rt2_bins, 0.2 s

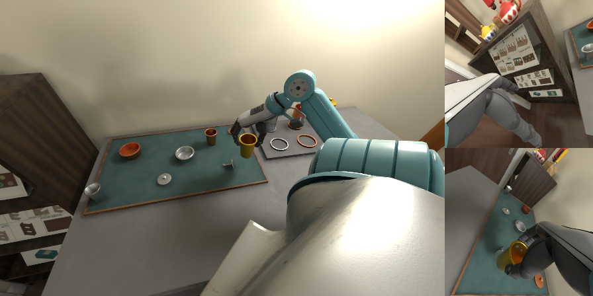R 322 -435 944, 0 1 -100, 89 45 1, 42, tips 15 17 124, 21 74 125, 4 74 125. L 516 257 1015, 0 0 -100, -100 0 0, 96, tips 15 12 123, 21 -106 124, 4 -106 125. Base. Head -52 45. Camera 133 -64 1328, 44 -55 -71, -79 -62 0

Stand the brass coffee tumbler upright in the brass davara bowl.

0 114 103 128 128 128 100 182 128 128 128 128 128 128 128 128 128 128 128 128 128 128 128 0 128 128 128 128 128 128 128 128 128 128 128 128 128 128
